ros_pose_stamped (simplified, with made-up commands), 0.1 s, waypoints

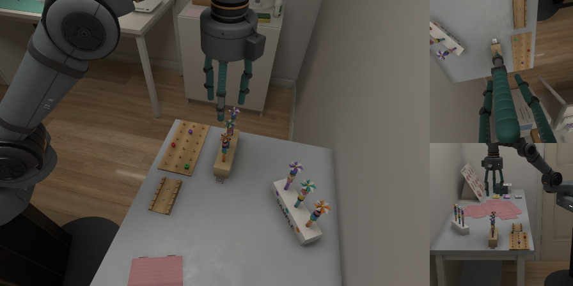R 637 43 272, 0 1 -100, -99 -15 -1, 70. Base. Camera 536 -385 647, 12 63 -77, 99 -17 1
pose: {position: {x: 0.6367, y: 0.0426, z: 0.2716}, orientation: {x: -0.757, y: 0.653, z: 0.003, w: 0.007}}
gripper: {position: 0.0698}
base: {forward: 0.0000, left: 0.0000, turn_left: 0.000}

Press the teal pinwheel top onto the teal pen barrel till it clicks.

pose: {position: {x: 0.6351, y: 0.0383, z: 0.2732}, orientation: {x: -0.762, y: 0.648, z: 0.004, w: 0.003}}
base: {forward: -0.0001, left: 0.0001, turn_left: 0.000}
